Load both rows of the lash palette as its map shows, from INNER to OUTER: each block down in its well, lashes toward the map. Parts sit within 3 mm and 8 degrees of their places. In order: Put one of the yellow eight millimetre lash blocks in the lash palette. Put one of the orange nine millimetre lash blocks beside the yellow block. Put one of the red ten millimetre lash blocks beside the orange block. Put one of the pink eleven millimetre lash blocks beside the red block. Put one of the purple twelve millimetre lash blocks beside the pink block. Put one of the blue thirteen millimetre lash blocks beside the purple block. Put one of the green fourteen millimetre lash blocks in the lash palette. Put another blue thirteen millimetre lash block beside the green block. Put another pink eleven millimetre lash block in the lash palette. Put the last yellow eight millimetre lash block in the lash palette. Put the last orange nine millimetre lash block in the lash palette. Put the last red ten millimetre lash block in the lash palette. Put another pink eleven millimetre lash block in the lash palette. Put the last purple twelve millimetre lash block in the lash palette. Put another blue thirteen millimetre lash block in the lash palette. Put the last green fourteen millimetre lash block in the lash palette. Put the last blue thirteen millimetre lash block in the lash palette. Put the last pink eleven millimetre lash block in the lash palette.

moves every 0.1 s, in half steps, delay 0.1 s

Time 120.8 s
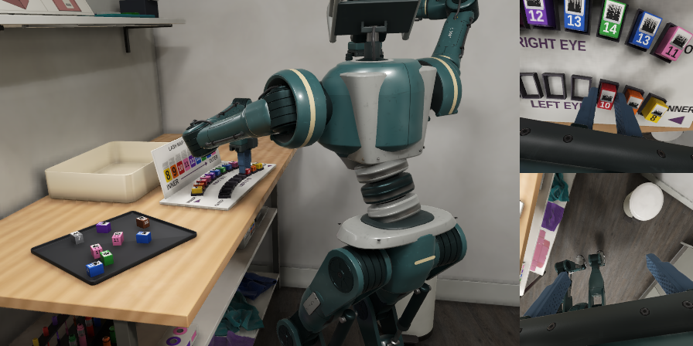C516 R583544667501600500588499548110e645488625 L479614641500600500547500588025e454568571

L499464498
L491456486
L481456467
L466468441498500500506
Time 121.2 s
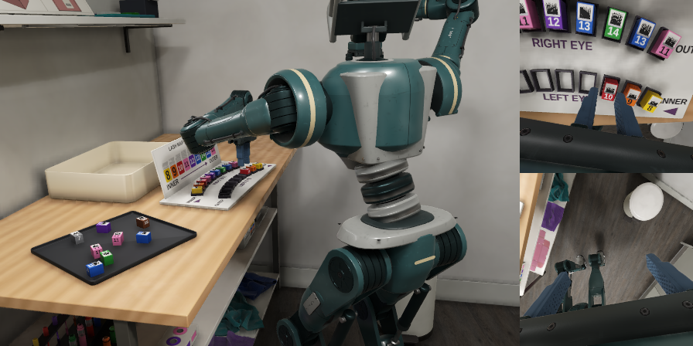C516 R583544667501600500588499548110e645488625 L477606639500600500547500588025e453565571

L450482414e443478419
L440496394500502500500e437474393
L436500385500504500500e444480378
L435502382499510498500
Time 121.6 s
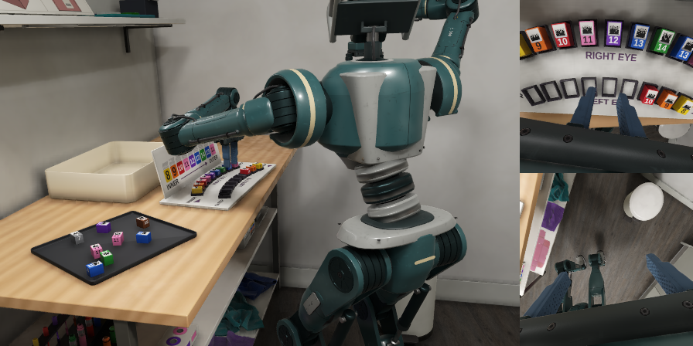C516 R583544667501600500588499548110e645488625 L467603621499600501548500588031e442561555

L434502384499518498500
L434500384498526500500
L435500382500532500500
L435500382500534500500
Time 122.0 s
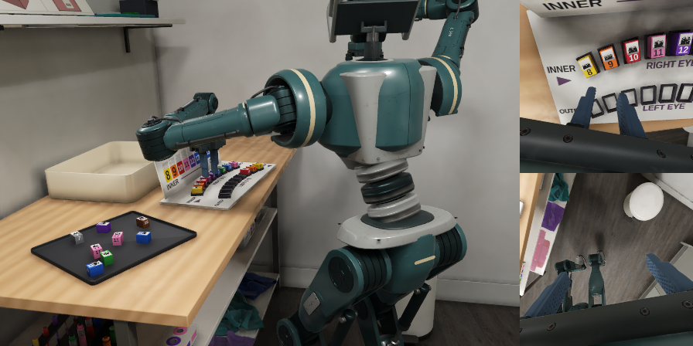C516 R583544667501600500588499548110e645488625 L453603596500600500560500580031e435557527

L435502382498534500500
L433502384498534500500
L433500384500536500500
L434500384500536500500
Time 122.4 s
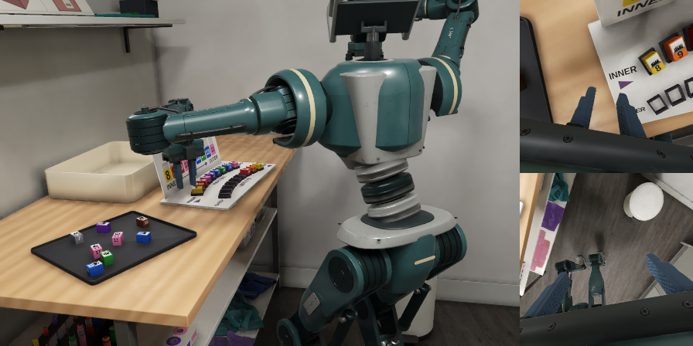C516 R583544667501600500588499548110e645488625 L438603572500600500578500562031e438546499

L434500384500536500500
L433500384500536500500
L433500384500536502500e553452440
L434504384500536502500
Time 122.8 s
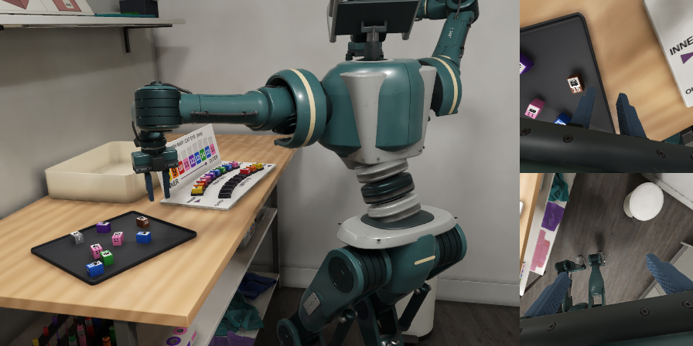C516 R583544667501600500588499548110e645488625 L424603547500600501592500540031e449531480

L434510386500536500500
L439516393500532500500
L449518410500528500500
L464516436500522502500
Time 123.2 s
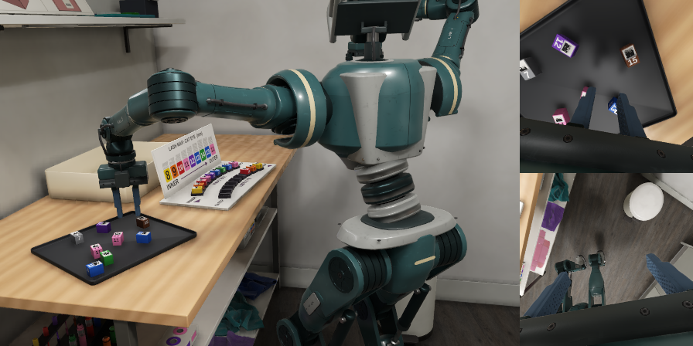C516 R583544667501600500588499548110e645488625 L411605523500600501599500517031e457525471

L480512464498514501500
L491506486
L497502495
L500500498500500500500
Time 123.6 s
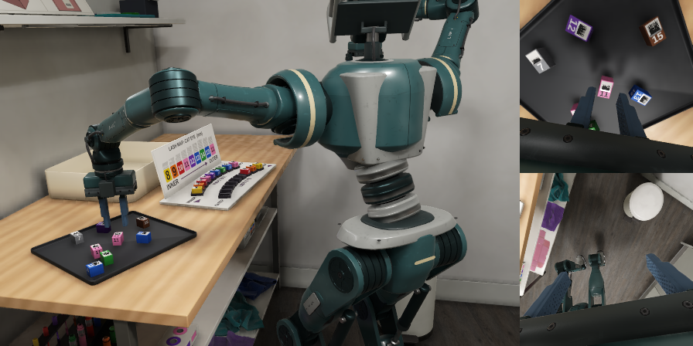C516 R583544667501600500588499548110e645488625 L407607516500600500600500509031e459524470

L500500500
hold
L500508502
L500522502500502500500
